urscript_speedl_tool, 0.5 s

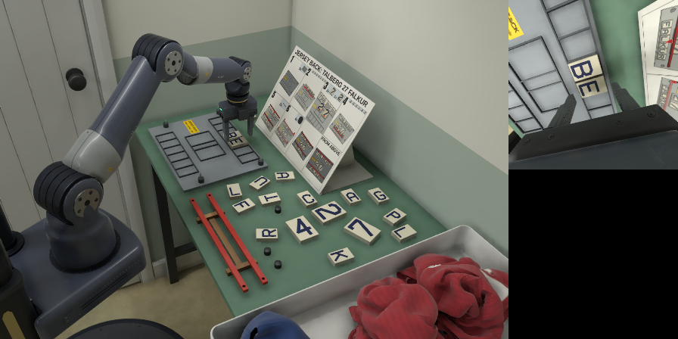R -51 869 1309, -1 100 0, 90 1 43, 70. Base. Camera 925, 0 61 79, 100 0 0

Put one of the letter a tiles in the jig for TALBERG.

speedl(in_tool([-0.191, 0.057, -0.038, 0.00, 0.00, 0.34]), a=5)
rq_move(93)
set_base([0.000, 0.000, 0.000])
